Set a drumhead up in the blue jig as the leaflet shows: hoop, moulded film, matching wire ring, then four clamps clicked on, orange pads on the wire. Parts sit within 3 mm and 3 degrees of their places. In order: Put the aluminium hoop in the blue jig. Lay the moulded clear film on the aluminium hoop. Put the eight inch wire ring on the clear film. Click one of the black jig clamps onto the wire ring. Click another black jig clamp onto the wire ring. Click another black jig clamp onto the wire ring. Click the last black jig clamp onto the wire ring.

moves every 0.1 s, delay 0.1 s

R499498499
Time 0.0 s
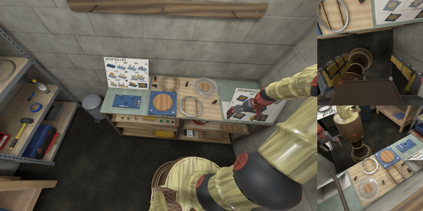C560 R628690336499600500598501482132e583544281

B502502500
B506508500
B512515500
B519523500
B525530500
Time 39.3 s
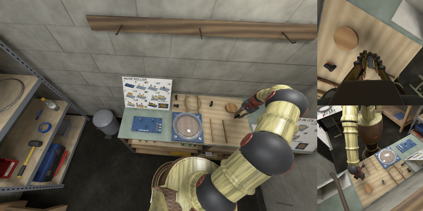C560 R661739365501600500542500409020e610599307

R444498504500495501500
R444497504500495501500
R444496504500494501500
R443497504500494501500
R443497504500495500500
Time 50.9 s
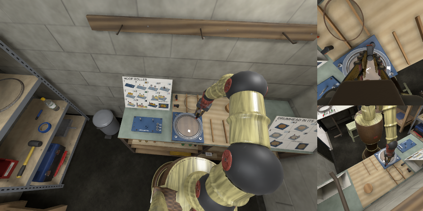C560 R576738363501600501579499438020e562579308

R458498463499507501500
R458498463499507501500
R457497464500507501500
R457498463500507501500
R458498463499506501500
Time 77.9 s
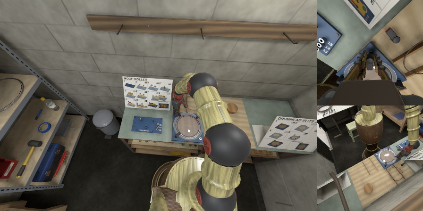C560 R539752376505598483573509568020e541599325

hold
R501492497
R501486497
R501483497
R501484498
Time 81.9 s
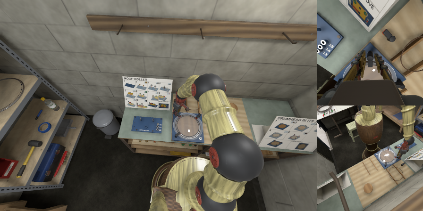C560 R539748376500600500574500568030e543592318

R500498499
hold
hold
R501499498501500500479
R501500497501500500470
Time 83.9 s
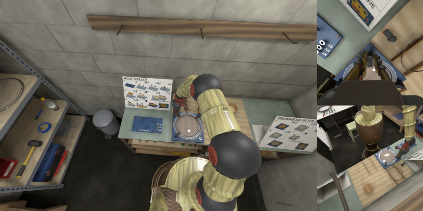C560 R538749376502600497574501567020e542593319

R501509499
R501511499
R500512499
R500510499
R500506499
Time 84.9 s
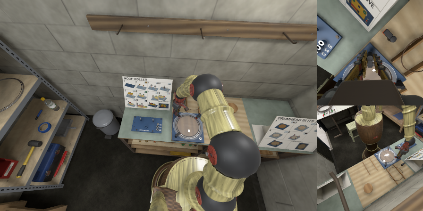C560 R538750376502600497574500567020e542594319

R500497499501500500516
R500498500
hold
hold
hold
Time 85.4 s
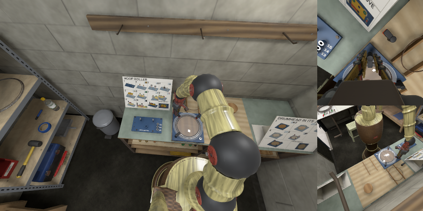C560 R538750376502600498574500567025e542594319

hold
hold
hold
hold
R501490499
R501480500500498500504
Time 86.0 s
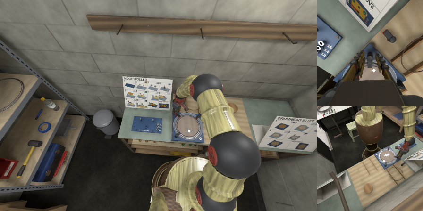C560 R538750376502600498574500567036e542594319

R503470507500490501500
R505467515500482501500
R507474525500476501500
R508485530500473501500
R509496532500472501500
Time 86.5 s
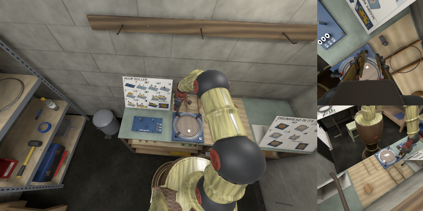C560 R540737383501600499556500583037e543586318

R509503533500473501500
R508512528501475500500
R506520522501478500500
R504523512501486501500
R502520505
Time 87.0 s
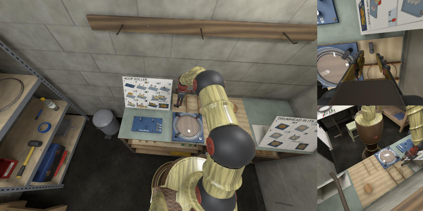C560 R544741398500600499511501599040e546597326

R501512499501499500500
R501504498
hold
hold
R501499499
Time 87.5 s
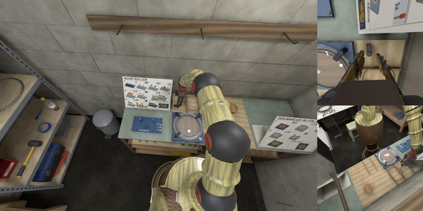C560 R545748400500600499506501600040e546602328

hold
hold
hold
R500508497501500500500
R500517496501500500469
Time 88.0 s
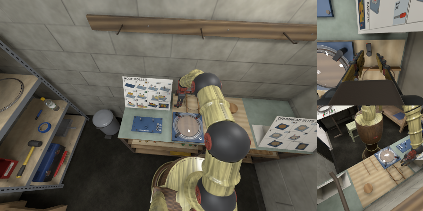C560 R545748400500600499506501600040e546602328

R500520496
R501515499501500500500
R501509498
hold
hold
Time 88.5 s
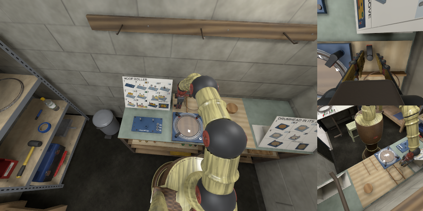C560 R544757399500600500506500600036e546608330

hold
R501499499500500500475
hold
hold
hold
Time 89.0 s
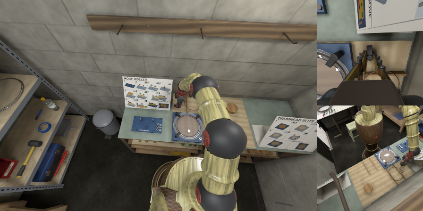C560 R545757399500600500506500600020e546608330

hold
hold
R500488498
R501476497500501500500
R505463491500504500500e503477487
R510459480500508500500e506473480
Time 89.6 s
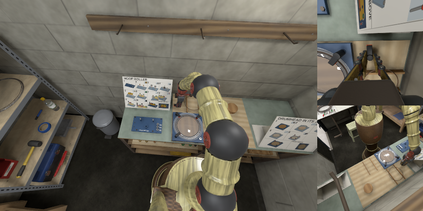C560 R544752399500600501507499600020e546604328

R516465468500511500500
R521477459499513500500
R524490452499515500500
R525496452499516500500
R525498451499516500500
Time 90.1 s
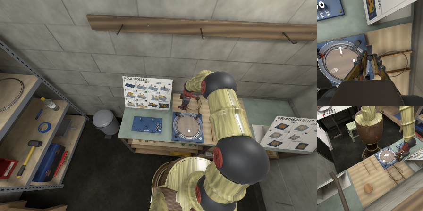C560 R553738382500600501528498596020e551587315

R525497451499516500500
R525497450499516500500
R524497450499516500500
R524498451499516500500
R524498451499516499500
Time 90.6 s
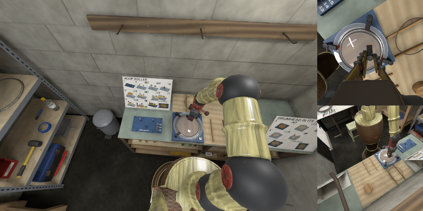C560 R566738356500600501555499584020e558578303

R525498452500515499500
R525498452500513499500
R523500455499511500500
R520502459499509500500
R515506469499505499500
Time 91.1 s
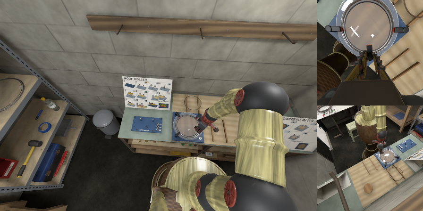C560 R579738330500600501576499565020e567572290

R510509479499502499500
R505507489
R502503497
hold
R500500499
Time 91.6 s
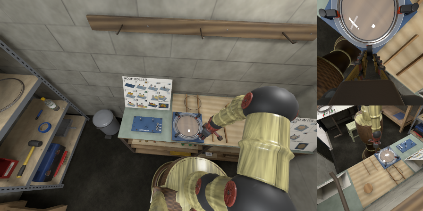C560 R583741322501600500578499563020e569574290

hold
hold
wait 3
R500499500
hold
hold
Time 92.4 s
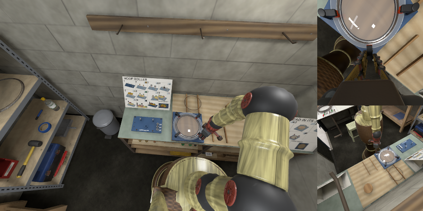C560 R583742322501600500578499563020e569574290

hold
R500504500
R501510502501500501500
R501512501
R501511499
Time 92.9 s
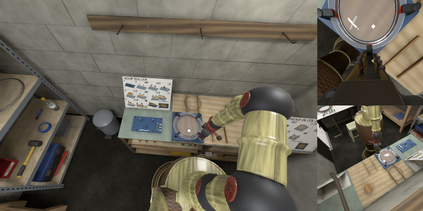C560 R583745323500600500578500563020e570576292

R500510499
R499510499
R500509499
R500508499
R500507499
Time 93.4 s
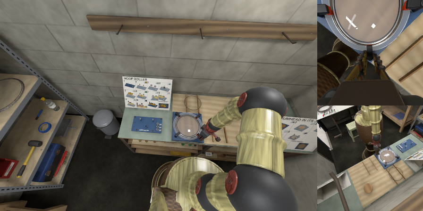C560 R583750323500600501578499563020e572581295

R500508500
R499509500
R499508500
R500504500
R500501499
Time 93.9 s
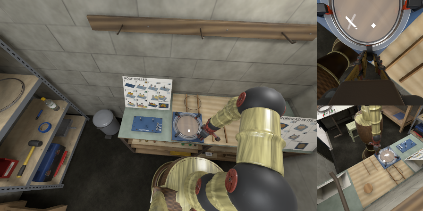C560 R583751324500600500578500563020e572582297

R500497499
R499495499
hold
R500494500
hold
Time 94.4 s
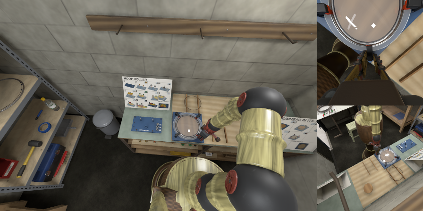C560 R583751323500600501578499563020e571581295

hold
R500496500500500500516
R500497500500500500520
hold
hold
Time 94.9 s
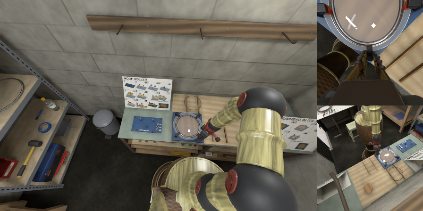C560 R583751323500600500578499563020e572581295

hold
R499500498
hold
R500498499
R500491499
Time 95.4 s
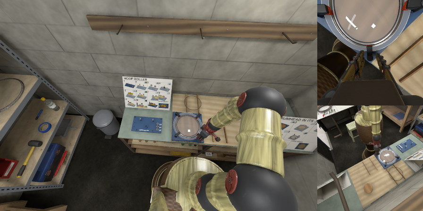C560 R583750323500600500578499563040e572581295

R500482499500500500520
R500470499
R500461498e491473477
R500454499
R500451499
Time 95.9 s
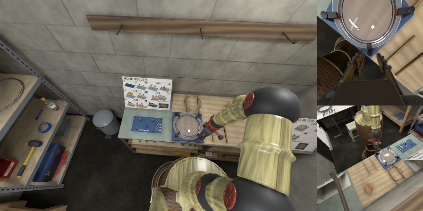C560 R583737323500600501578499563048e569572288

R501453500
R501459500
R501467500
R500476499
R500486498
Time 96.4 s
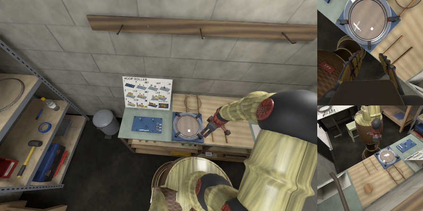C560 R583715324500600501578499563060e563557274

R500493499
hold
hold
hold
hold
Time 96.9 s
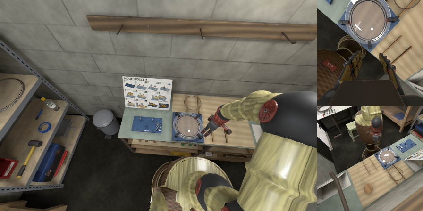C560 R583713323500600500578500563060e562555272

hold
hold
hold
hold
hold
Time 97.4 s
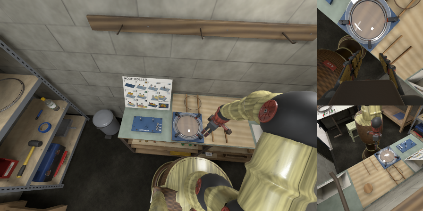C560 R583713323500600500578500563060e562555272

hold
hold
hold
hold
hold
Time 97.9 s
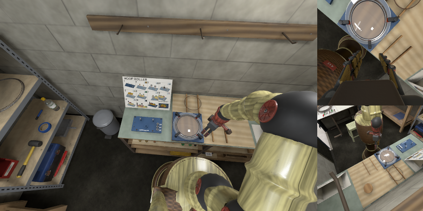C560 R583713323500600500578500563060e562555272

done
